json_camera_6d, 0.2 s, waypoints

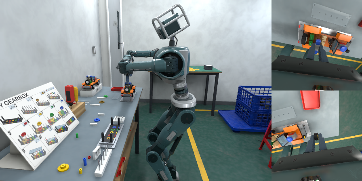R -51 -158 1762, 1 96 28, 12 -28 95, 14. L -70 -70 1533, 0 96 28, 11 -28 95, 13. Base. Camera 1298, -1 -96 -27
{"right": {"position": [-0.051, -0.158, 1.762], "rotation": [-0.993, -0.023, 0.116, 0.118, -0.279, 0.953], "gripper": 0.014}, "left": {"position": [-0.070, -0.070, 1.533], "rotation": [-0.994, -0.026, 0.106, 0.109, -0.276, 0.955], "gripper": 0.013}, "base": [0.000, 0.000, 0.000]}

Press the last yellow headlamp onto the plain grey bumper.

{"right": {"position": [-0.052, -0.158, 1.762], "rotation": [-0.993, -0.023, 0.116, 0.118, -0.279, 0.953], "gripper": 0.000}, "left": {"position": [-0.070, -0.059, 1.536], "rotation": [-0.994, -0.025, 0.107, 0.109, -0.275, 0.955], "gripper": 0.000}, "base": [0.000, 0.000, 0.000]}
